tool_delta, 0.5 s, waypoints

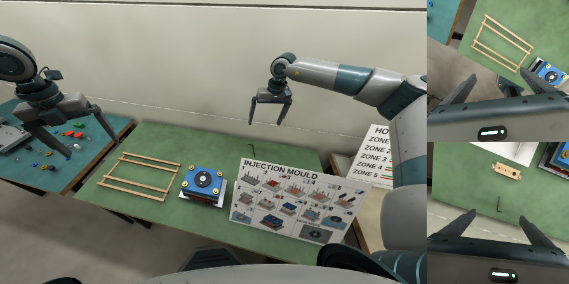R 250 451 540, 0 100 0, -100 0 5, 128. L -397 355 304, 1 100 0, 90 0 43, 128. Base. Camera 1551, 0 74 67, 100 0 0

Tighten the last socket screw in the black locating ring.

done
